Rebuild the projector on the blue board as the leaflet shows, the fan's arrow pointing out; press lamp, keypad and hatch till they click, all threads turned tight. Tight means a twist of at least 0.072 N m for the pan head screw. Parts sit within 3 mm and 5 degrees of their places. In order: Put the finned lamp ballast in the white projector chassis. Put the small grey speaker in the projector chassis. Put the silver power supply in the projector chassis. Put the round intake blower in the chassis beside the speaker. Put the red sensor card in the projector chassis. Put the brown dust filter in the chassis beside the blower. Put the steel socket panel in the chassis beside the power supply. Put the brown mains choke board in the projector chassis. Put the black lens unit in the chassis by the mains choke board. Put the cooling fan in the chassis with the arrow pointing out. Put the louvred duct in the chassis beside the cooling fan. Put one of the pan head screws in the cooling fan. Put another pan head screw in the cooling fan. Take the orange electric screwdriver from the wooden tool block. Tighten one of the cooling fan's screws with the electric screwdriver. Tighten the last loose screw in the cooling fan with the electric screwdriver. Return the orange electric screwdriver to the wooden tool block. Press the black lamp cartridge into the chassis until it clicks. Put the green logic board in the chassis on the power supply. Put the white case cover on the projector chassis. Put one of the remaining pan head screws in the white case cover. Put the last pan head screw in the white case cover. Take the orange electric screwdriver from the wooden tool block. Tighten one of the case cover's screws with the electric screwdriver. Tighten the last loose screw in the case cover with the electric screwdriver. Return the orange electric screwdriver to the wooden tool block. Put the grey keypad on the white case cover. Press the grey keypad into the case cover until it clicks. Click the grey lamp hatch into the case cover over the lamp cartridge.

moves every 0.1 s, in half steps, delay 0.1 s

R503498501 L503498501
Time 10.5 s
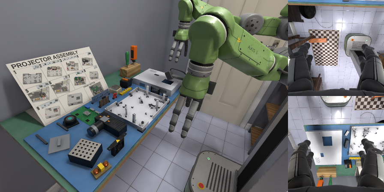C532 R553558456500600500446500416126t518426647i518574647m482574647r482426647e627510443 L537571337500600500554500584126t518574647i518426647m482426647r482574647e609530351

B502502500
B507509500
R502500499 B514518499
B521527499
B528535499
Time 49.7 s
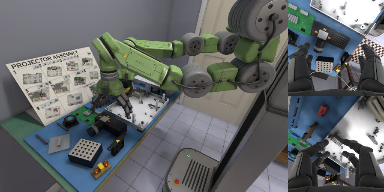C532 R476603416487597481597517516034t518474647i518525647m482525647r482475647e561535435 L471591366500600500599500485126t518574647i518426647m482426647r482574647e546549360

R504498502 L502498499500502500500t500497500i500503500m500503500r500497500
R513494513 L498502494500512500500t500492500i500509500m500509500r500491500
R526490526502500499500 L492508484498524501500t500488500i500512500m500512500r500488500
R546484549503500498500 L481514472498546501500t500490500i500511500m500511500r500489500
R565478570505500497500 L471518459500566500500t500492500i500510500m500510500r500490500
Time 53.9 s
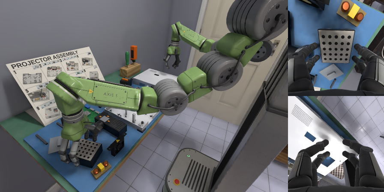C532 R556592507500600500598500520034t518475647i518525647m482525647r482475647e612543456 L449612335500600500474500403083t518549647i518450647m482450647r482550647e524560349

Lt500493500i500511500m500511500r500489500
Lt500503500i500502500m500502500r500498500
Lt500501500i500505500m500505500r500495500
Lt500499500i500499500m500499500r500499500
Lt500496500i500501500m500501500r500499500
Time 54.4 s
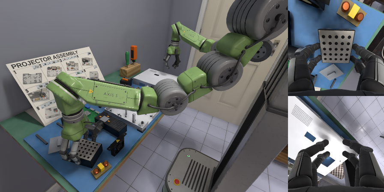C532 R556592507500600500598500520034t518475647i518525647m482525647r482475647e612543456 L449612335500600500474500403078t518548647i518454647m482454647r482546647e524560349

Lt500496500i500501500m500501500
Li500505500m500505500r500495500
Lt500486499i500523498m500523498r500477498
Lt500474496i500538492m500538492r500462492
L503496501t500471494i500543489m500543489r500457489
L503484501t500475495i500537491m500537491r500463491
L504468502500498500500t500480497i500531494m500531494r500468494
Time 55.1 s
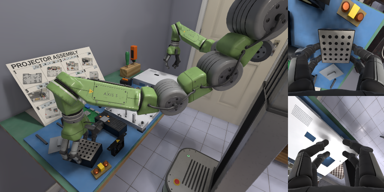C532 R555592507500600500598500520034t518475647i518525647m482525647r482475647e612543456 L449612335500600500474500403071t518544646i518456647m482456647r482544647e524560349

L509444518498492501500t500483498i500526496m500526496r500474496
L519424536500486500500t500486499i500522497m500522497r500477497
L529420562500476500500t500488499i500520498m500520498r500480498
L538432583500466500500i500519498m500519498
L543462598501460497500i500520497m500520497r500479497
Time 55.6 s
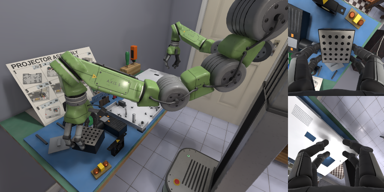C532 R556592507500600500598500520034t518475647i518525647m482525647r482475647e612543456 L453597345499600499488499401072t518544647i518456647m482456647r482544647e528556354

L546488606501456497500t500486499i500522497m500522497r500478497
L549502611502454499500r500477497
L550502616502452499500
L551500617502452499500t500485498
L554496618502452499500
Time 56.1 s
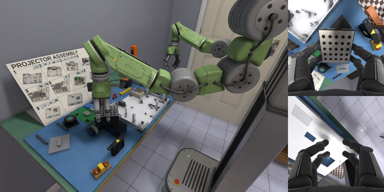C532 R556592507500600500598500520034t518475647i518525647m482525647r482475647e612543456 L465594373499600499529499404072t518544647i518456647m482456647r482544647e540554365

L554494618502452499500
L552496619503450498500
L552498619503450498500
L553498616502452499500
L549504607502456499500t500486499m500521497r500478497
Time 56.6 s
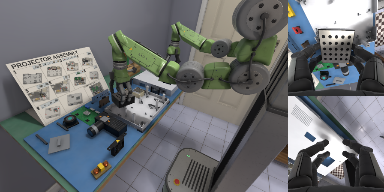C532 R556592507500600500598500520034t518475647i518525647m482525647r482475647e612543456 L480594408500600499571499430072t518544647i518456647m482456647r482544647e547549374

L542514592503462501500
L528530561503474501500
L516544532502486499500
L508540512
L503528501t500485498m500523497r500477496
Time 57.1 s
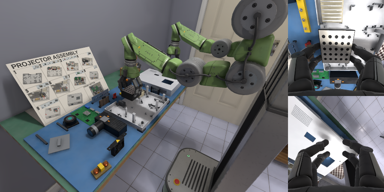C532 R556592508500600500598500520034t518475647i518525647m482525647r482475647e612543456 L486602422500600499584499446072t518544647i518456647m482456647r482544647e548551378

L502512499
hold
L502496499501500502500
Lt500486498m500522497r500478497
hold
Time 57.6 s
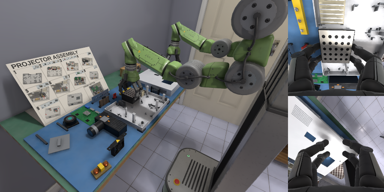C532 R556592507500600500598500520034t518475647i518525647m482525647r482475647e612543456 L486605422500600499584500446072t518544647i518456647m482456647r482544647e549552378

R502498499 Lt500487498i500521497m500521497r500479497
L501498497502500499500
L501502497
L499508498503500501500t500487499i500520498m500520498r500480498
L499514498503500501500
L501518497t500488499i500519498m500519498
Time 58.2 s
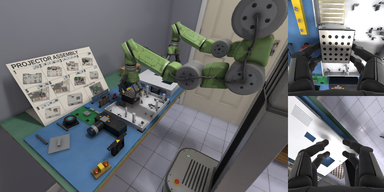C532 R556592507500600500598500520034t518475647i518525647m482525647r482475647e612543456 L486607422500600501584500446072t518544646i518456647m482456647r482544647e548553377

L502518496
L502512499t500487499i500520497m500520497r500479497
L502508499
hold
hold
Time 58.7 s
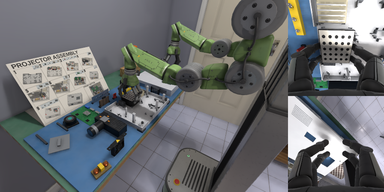C532 R556592507500600500598500520034t518475647i518525647m482525647r482475647e612543456 L486611422500600501584500446072t518545646i518456647m482456647r482544647e549554377

hold
L502498499t500490500i500515499m500515499r500484499
Lt500497500i500505500m500505500r500495500
Lt500501500i500499500m500499500r500501500
Lt500501500i500499500m500499500r500501500
Lt500502500i500499500m500499500r500502500
Lt500502500i500498500m500498500r500502500
Lt500505500i500494500m500494500r500505500
Lt500506500i500493500m500493500r500506500
hold
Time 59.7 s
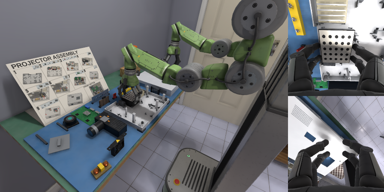C532 R556592507500600500598500520034t518475647i518525647m482525647r482475647e612543457 L486611422500600501584500446086t518551647i518449647m482449647r482551647e549554377

hold
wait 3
L502492499
L502484499
L502466499
L503452498
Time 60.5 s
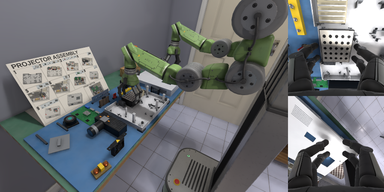C532 R556592507500600500598500520034t518475647i518525647m482525647r482475647e612543457 L486609422500600501584501446090t518553647i518447647m482447647r482553647e549553377

L502452499
L502464499
L502480499
hold
hold
